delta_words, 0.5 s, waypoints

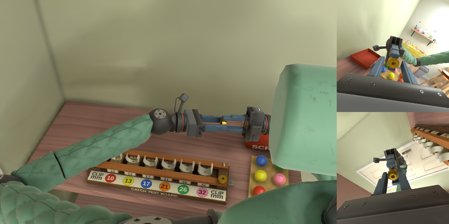R 178 803 827, -99 -12 -6, -10 96 -26, 28. L 165 803 826, 99 12 7, 10 -25 -96, 46. Base. Camera 1022, -1 67 74, 100 1 0

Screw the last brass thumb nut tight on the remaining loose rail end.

R right 0 tipaway 0 close 9 L up 1 near 1 close 26 B500500500
